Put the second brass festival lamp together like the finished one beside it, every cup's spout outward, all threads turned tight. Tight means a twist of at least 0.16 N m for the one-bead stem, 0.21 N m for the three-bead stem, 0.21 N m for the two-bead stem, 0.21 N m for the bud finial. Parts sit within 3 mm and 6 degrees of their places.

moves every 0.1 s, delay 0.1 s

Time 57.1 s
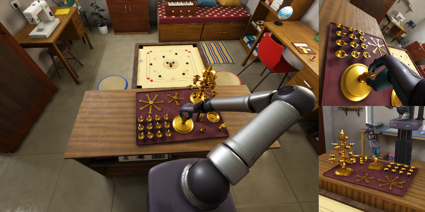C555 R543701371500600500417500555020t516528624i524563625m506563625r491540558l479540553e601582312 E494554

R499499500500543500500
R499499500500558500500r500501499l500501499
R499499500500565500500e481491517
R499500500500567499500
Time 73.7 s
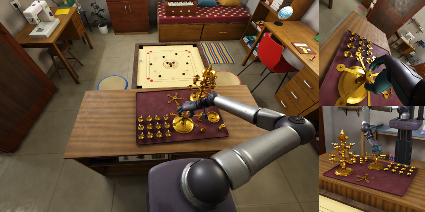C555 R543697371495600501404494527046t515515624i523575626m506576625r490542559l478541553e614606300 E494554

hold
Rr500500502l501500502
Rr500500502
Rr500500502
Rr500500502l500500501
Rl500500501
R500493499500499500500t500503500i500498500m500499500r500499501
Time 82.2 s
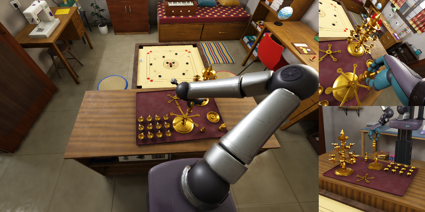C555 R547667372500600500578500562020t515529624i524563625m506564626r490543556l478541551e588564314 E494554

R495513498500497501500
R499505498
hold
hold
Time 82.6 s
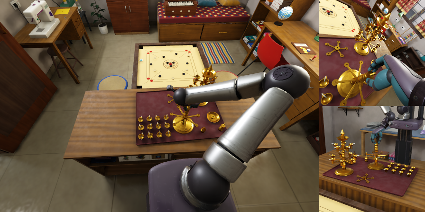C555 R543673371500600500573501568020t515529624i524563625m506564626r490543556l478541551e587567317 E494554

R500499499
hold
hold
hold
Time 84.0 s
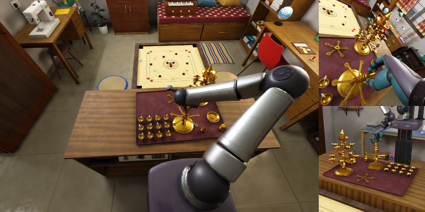C555 R544673371499600499574501568020t515529624i524563625m506564626r490543556l478541551e587568318 E494554

R500504499
R501504499
R500504499
R500504499
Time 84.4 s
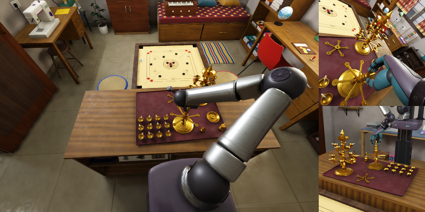C555 R544675371499600500573501568020t515529624i524563625m506564626r490543556l478541551e588570319 E494554

R500504499
hold
R500498499
R501498499
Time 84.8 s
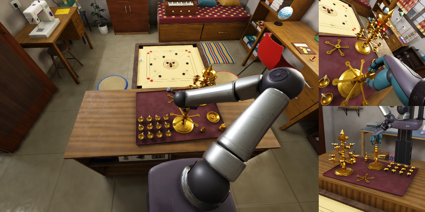C555 R544677371499600500573501568020t515528624i524563625m506563625r490543556l478541551e588571320 E494554

hold
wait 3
R501498499500522500500
R502498499501544500500t501523493
R501499499500562499500e475522533
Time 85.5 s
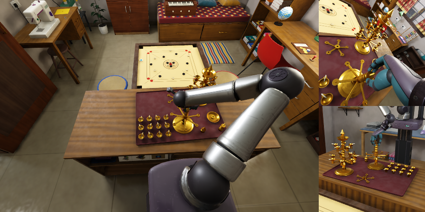C555 R544677371499600500576501564020t516528624i524563625m506563625r490543556l478541551e587571320 E494554

R501499499500568499500
R501499499499570499500
R501499498500570500500e488527521
R501499498500570500500t504524492m500489495
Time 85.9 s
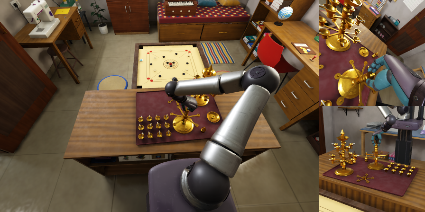C555 R544677371499600501600501497020t513527624i524562625m506563625r490543556l478541551e580578330 E494554

R501499498499570500500
R501499498499570500500
R500499498499570500500
R500499498500570500500e519519494
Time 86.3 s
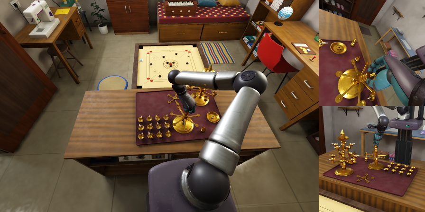C555 R544677371500600501567501426020t513528624i524562625m507564625r490543556l478541551e579586334 E494554

R500498499500570500500
R500499499500569500500
R500499499500570501500
R500499499500570501500t505523493m499487495
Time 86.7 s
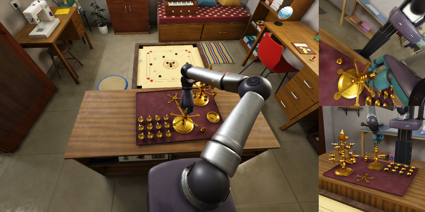C555 R544677371501600501493501400020t513528624i524562625m507564625r490543556l478541551e586591331 E494554

R500499499500570501500e540500462
R500499499500570501500e544504454
R500499499500570501500e547510446
R500498499500571501500
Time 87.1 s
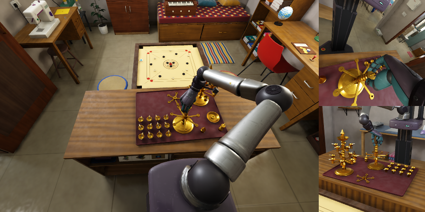C555 R544677371501600500424501435020t515529624i524563625m507564625r490543556l478541551e598591319 E494554

R500499500500570501500e531490447
R500499500501570501500e521477450
R500499500501570501500
R500499499501568501500
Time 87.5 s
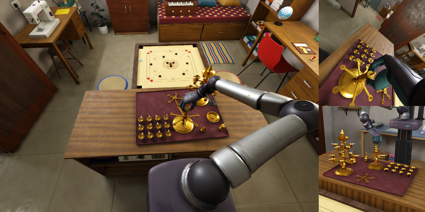C555 R544677371501600499400501510020t516529624i524563625m507564626r490543556l478541551e610588302 E494554

R499500499500566501500i498488496
R499500499501560500500
R500499499501554500500
R501499499501549500500
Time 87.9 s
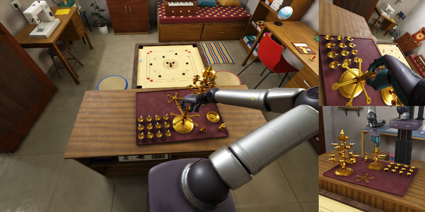C555 R543677371500600498434501575020t516529625i524563625m507564625r490543556l478541551e598564301 E494554

R502498500502536500500
hold
R502498500501509499500
hold
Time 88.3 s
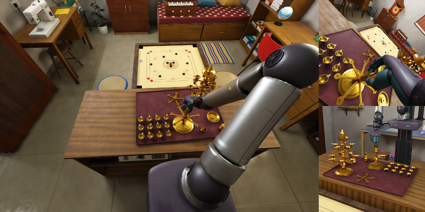C555 R544677371499600500473500596020t516528625i524563625m507564625r490543556l478541551e571546309 E494554

hold
hold
R501500499500502500500t501514496i498494498m499493497
R501499499501503500500t500502500i500499500m500499500
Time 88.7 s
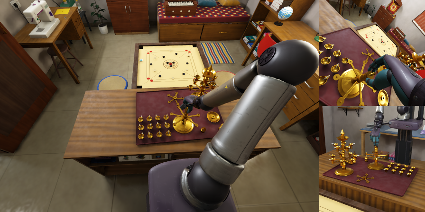C555 R544677371500600500476500597020t516528625i524563625m507564625r490543556l478541551e568545310 E494554

R501499499500501500500t500498500i500502500m500502500
R500500499500496500500t500497500i500503500m500504500
R499501498499482500500t500494500i500507500m500507500r500499501l500499501
R499501498499469501500t499495499i500507500m500506500r500500503l501498503
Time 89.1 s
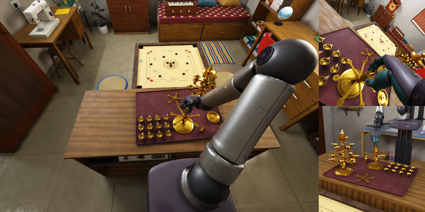C555 R544677371500600500477500597025t517525625i524565625m507566626r490543556l478541551e568545310 E494554

R501500498500459501500t499498500i500504500r500499504l500498505
R503498500501452501500t499500500r500498507e607582460
R504496501502447500500t499501500
R503496502502442501500i499500500r500499505l501500502
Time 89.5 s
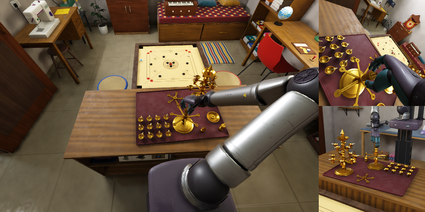C555 R543678370500600498440502580035t516521625i524571625m507572626r490541561l478539556e595561302 E494554

R502497501501437501500r500500502
R501498500500432501500l500500502
R500499498500429501500r500500501l500500502
R499499498499428501500
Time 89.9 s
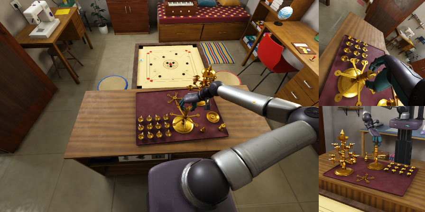C555 R544677372501600500402501521034t515522625i523571625m507572626r490540565l479539558e612591299 E494554

R498499498499428501500
R498499498499428500500
R498499498499428500500
R498499498500428499500
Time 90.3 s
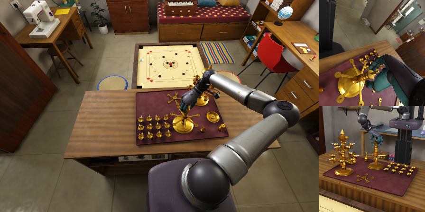C555 R544677371500600501418500442034t515522625i523571625m507572626r490540566l479539559e604602315 E494554

R498499499500428499500e455489542
R498498499500427498500e453474536
R498498499500427498500e452463530
R499498499500427498500e456457521
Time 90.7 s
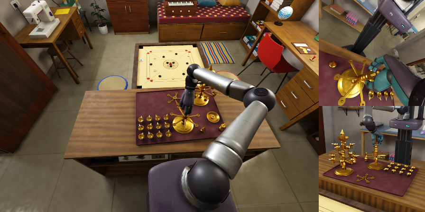C555 R544677371499600501488501401034t515522625i523571625m507572626r490540566l479539559e591599329 E494554

R499498499500428499500e461456513
R500498499500428499500
R500498499500428499500
R500499498500428499500
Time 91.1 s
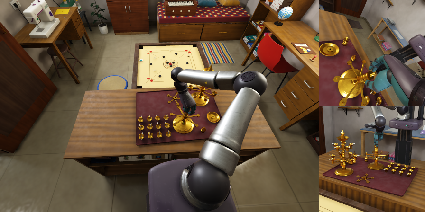C555 R544677371500600501566501425034t515522625i523571625m507572626r490540566l479539559e578585334 E494554

R500499499500429499500
R500499499500429500500e511475480
R500499499500429500500
R500499498500428500500
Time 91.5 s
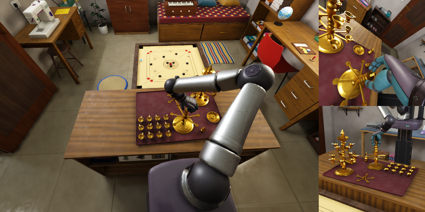C555 R544677371500600501600500498034t515522625i523571625m507572626r490540566l479539559e578576330 E494554

R500499498500428499500e529477462
R499499498500428500500
R499499498500429500500e535484451
R500499498501429500500t500511500i500490500m500489500
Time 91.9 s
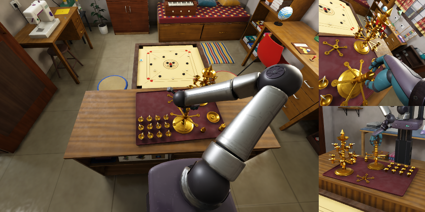C555 R544677371500600499568500573034t515522625i523571625m507572626r490540566l479539559e587568318 E494554

R501499498501429501500t500505499i500498500m500497499r500500499
R501499499501439501500t500503500i500497500m500497500r499500500e511483466
R502498499501461501500t500502499i500498499m500498499
R501498500501482501500t500511498i500493499m499493499r500500499l500500499
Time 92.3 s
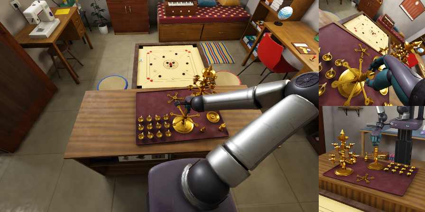C555 R543677371500600499494501600025t515527624i523567625m507567625r490540566l479539559e594561304 E494554

Rt501519494i499490497m499490496r501500497l501500497
Rt502523493i498488497m499489496
Rr500500497l501501497
R500499500500510500500r500500497
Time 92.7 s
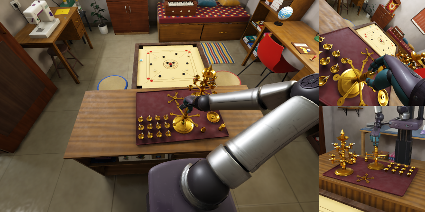C555 R544677371500600500478500598020t516529624i524565625m506564625r490540564l479539557e594560302 E494554

R500499500500531500500l500500498
R500500500500551500500t501522492r500500497l500500498e498519525
R500499500500564500500
R501499500500569499500r500501497l500501498e477520547
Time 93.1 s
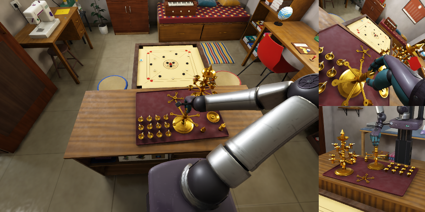C555 R544677371499600499505501600020t515529624i523564625m506563625r491540560l479540554e595563305 E494554

R501499500500570499500
R501499499500570499500e467523548
R501499499500570499500t504523492r499501498l500501499
R501499499500570499500
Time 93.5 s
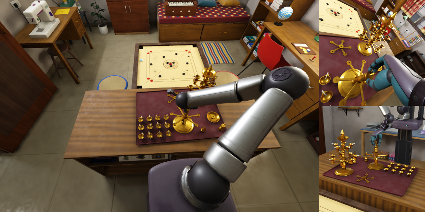C555 R544677371499600500575501566020t513528624i523563625m506563625r491541558l479541552e587569320 E494554

R501499499499570499500e476526532
R501499499499570499500r500502499
R501499499499570499500
R501499499499570500500e495527515
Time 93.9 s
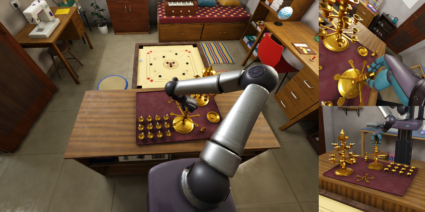C555 R544677371499600501600501492020t513528624i523563625m505563625r490542556l478542551e579577331 E494554

R501499499499570500500
R501499499500570500500t506524492
R501499499500570500500
R501499499500570500500
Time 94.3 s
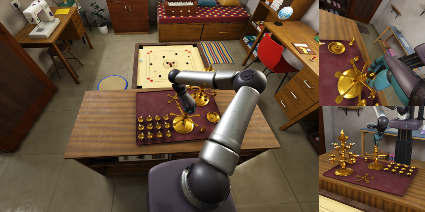C555 R544677371500600501564500423020t513528624i523563625m505563625r490543556l478542551e578585334 E494554

R501499499500570500500e526514487
R501500500499570501500
R501499499500570501500
R501499499500571501500
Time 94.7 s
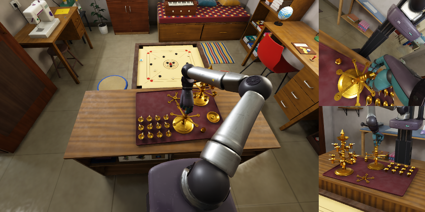C555 R544677371501600501489501401020t514529624i523564625m505563625r490543556l478542551e586590331 E494554

R501499499500571500500e545505458
R501500499500571500500e548511451
R501500499500570501500e546508446
R501499499500570501500e542505442
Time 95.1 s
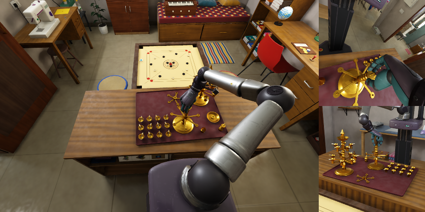C555 R544677371501600500421501439020t514529624i523564625m505564625r490543556l478542551e599591318 E494554

R501499500500570501500
R501499499501561501500t505522493i498488496
R500499499501540501500
R500499499
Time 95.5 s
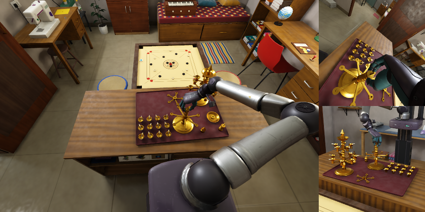C555 R544677371501600499401501513020t515530624i524565625m505564625r490543556l478542551e610589302 E494554

hold
hold
hold
R500499499500502500500t501512497i499493498m500494498
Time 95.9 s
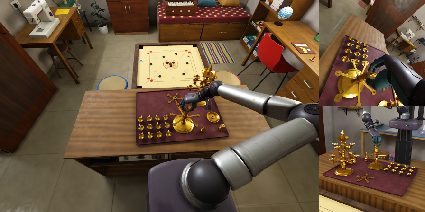C555 R544677371500600500404500529020t516530624i523565625m505564625r490543556l478542551e610586298 E494554

R500499499500503500500t500501500i500499500m500499500
R500499499500502500500t500498500i500502500m500502500
R500500499500495500500t500497500i500504500m500504500
R500500499500475500500t500494500i500506500m500506500r500499502l500499502
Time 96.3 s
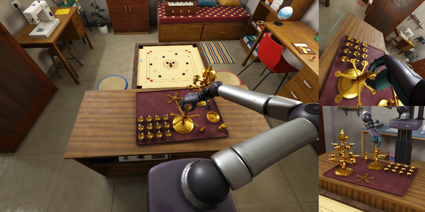C555 R544677371500600500405500531024t515527624i524567626m505566626r490543556l478542551e610585298 E494554

R499500499500454500500m501506500r500497503
R499499500500439500500i500502500m501503500r500496504l500498505
R499499499500433500500t500499500r500499506l500499503
R499499499500431500500r500500505
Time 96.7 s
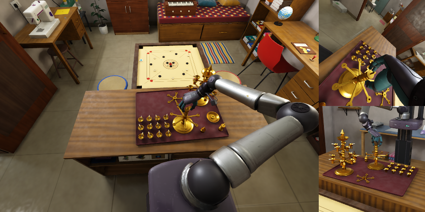C555 R544677371500600500402500481035t515522624i524572626m506572626r490540560l478540555e609593305 E494554

R499499499500431500500l501500502
R499499499500431500500r500500502
R499499499500431499500r500500502e460504542
R499499498500431499500r500500502l500500502
